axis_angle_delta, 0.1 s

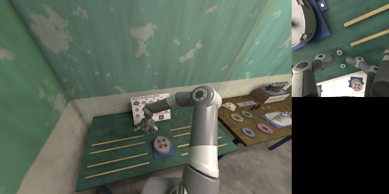R 547 152 45, 0 0 -100, 20 98 0, 30, tips 0 -28 158, 30 125 157, 0 25 160, -30 122 159. Base. Camera 25 159 865, 78 2 -63, 3 -100 0

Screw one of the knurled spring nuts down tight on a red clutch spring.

position: 0.1 -0.1 -2.1; rotation: 0.00 -0.01 -1.00 3.9; gripper: 3.1; thumb: 0.0 -0.1 0.0; index: 0.0 0.0 0.0; middle: 0.0 0.1 0.0; ring: 0.0 0.3 -0.3
base: 0.0 0.0 0.0
